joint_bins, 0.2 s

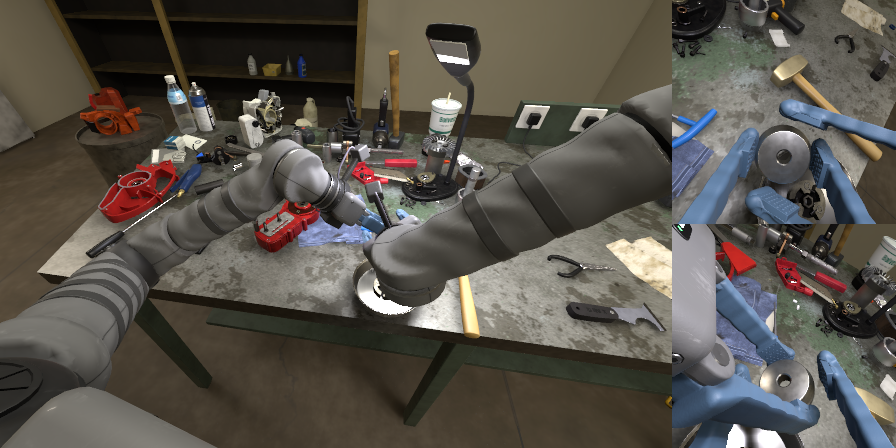R joints 123 0 -128 122 -163 76 74, 536 74 126, 80 23 -55, 53 -70 48, 68. L joints 48 42 -42 121 -137 84 -5, 538 70 119, 40 -62 -68, -71 -67 20, 52. Camera 98 28 532, 69 25 -68, 34 -94 0

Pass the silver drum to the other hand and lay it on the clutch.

132 130 129 137 127 133 130 140 128 128 128 128 128 128 128 88
